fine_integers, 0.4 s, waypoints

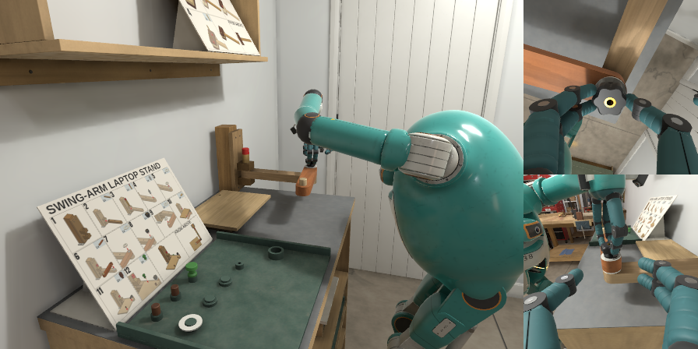R 488 -228 180, -12 98 -17, 99 12 0, 70, tips 0 -44 145, 12 42 147, -12 43 147. L 475 -114 175, 2 1 -100, 45 -89 0, 33, tips 0 25 145, 12 -26 146, -12 -25 146. Base. Camera 39 1124 510, 45 -85 -29, -89 -46 -3
48848,-22760,18043,-12328,-13907,-10394,6961,0,-4409,14523,1151,4241,14680,-1152,4284,14651,47464,-11412,17505,-30506,-7231,-381,3316,0,2474,14486,1152,-2575,14614,-1151,-2530,14608,0,0,0

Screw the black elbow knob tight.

48864,-22741,18053,-12329,-13908,-10393,7007,0,-4429,14523,1151,4273,14681,-1152,4318,14638,47469,-11442,17599,-30542,-7067,-401,2061,0,2582,14489,1151,-2684,14621,-1152,-2639,14615,-19,-10,0
